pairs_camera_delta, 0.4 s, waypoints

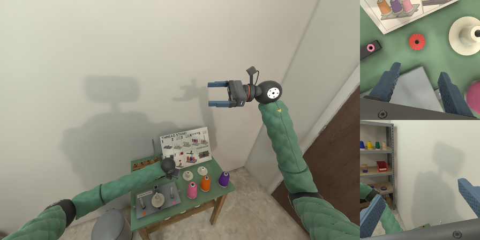R 127 -108 491, -99 -2 16, 12 -77 62, 110. L -51 402 860, 9 66 75, 95 17 -27, 57. Camera 886, 0 -84 -54

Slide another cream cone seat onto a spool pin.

R: position x=+1 y=+0 z=+0 | L: position x=+107 y=-25 z=+38 rotation rx=-0.3 ry=+5.0 rz=+3.5 grip=+3
